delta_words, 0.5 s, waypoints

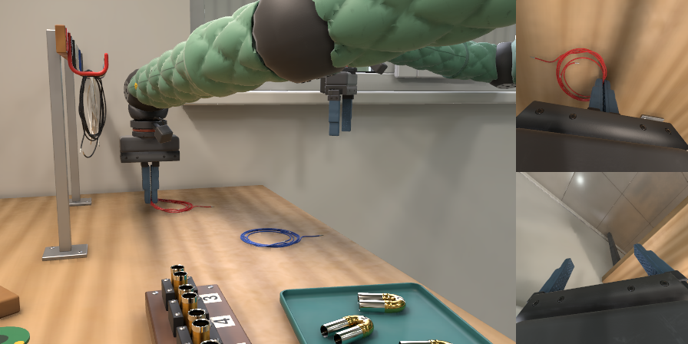R 183 92 1136, 0 100 0, -37 0 -93, 110. L -211 218 993, 0 100 0, -96 0 -29, 2. Camera 244, 0 17 99, 100 -1 0

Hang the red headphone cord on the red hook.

R right 1 up 1 tipaway 0 L right 37 up 137 near 7 tipaway 0 close 2
